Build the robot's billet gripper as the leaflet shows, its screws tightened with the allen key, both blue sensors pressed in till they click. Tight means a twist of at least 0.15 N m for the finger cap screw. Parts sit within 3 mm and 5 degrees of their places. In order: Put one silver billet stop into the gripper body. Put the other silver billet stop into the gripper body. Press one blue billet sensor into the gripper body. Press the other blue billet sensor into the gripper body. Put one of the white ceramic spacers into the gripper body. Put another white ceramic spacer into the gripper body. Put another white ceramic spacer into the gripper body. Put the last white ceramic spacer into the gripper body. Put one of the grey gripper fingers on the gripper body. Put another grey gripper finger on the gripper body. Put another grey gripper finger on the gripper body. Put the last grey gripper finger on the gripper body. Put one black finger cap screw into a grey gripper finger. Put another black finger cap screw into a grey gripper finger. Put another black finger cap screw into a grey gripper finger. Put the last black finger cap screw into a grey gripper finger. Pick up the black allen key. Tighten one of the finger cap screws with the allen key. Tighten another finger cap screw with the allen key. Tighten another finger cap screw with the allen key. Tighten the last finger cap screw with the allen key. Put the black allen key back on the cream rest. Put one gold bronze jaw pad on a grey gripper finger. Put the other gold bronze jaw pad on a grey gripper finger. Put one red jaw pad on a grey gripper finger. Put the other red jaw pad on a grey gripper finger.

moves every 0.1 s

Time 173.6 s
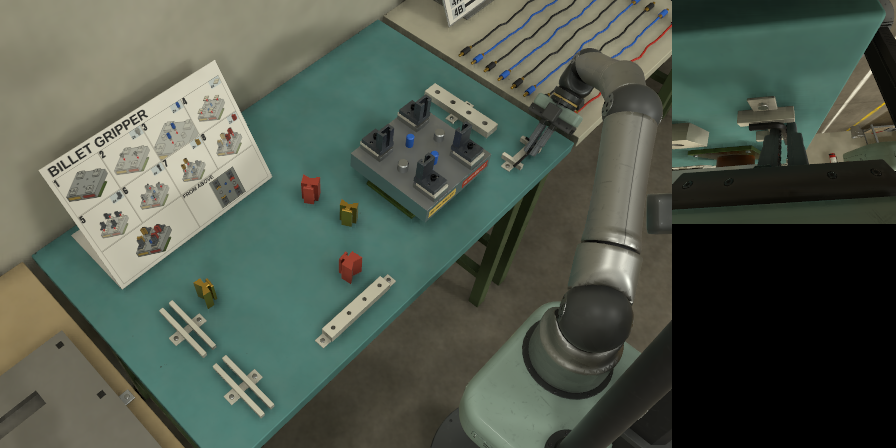C556 R621809513451571449571499430006e640723464

R499490500501501501500
R498479499
R494468494503499499500
R486461487504498497500e494453479
R476459476508497495500
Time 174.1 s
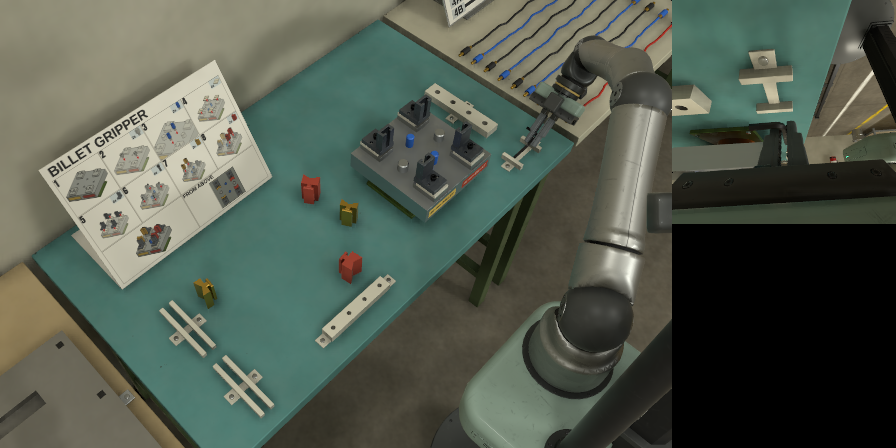C556 R618796510452574452572501430006e639709459

R470465468512497493500
R463473463514496491500
R461480461515495491500
R460486460515495491500
R459489459514495491500
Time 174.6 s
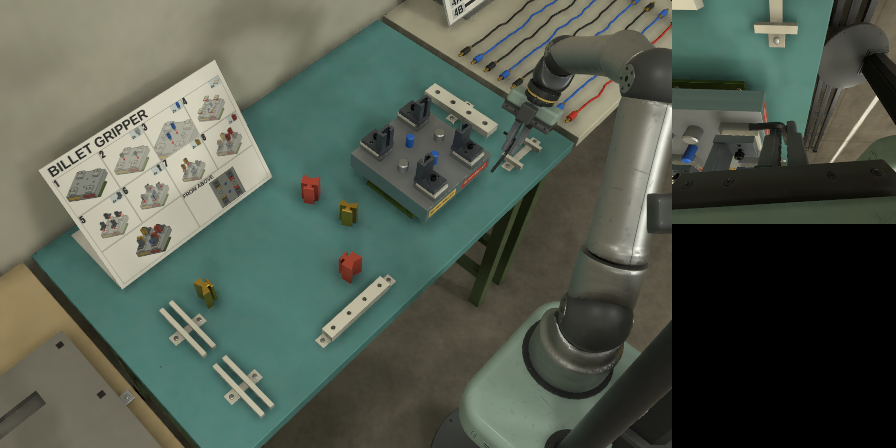C556 R598782490468590472577508437006e624676434

R458492458514495491500
R458495458515495491500
R458496458515495491500
R458498459515495491500
R458500459515495491500
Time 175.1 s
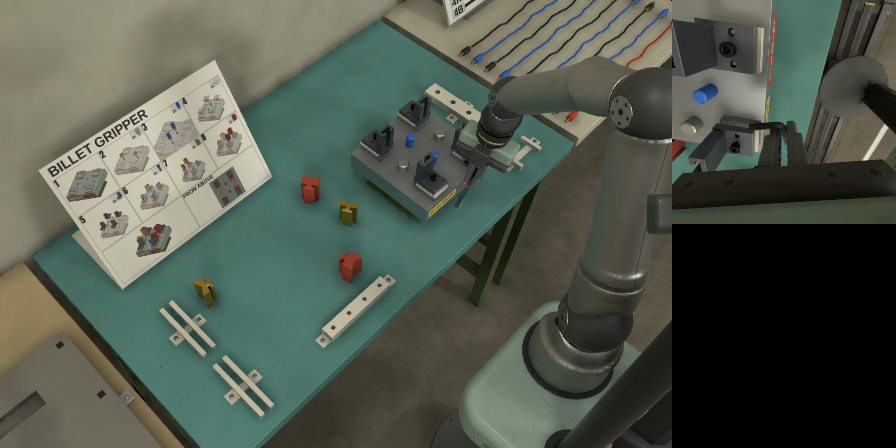C556 R577780469485599495584510447006e610661406

R457500458515495491500
R457501458515495492500
R457502459515496492500
R457503459514496492500
R457504459515495492500
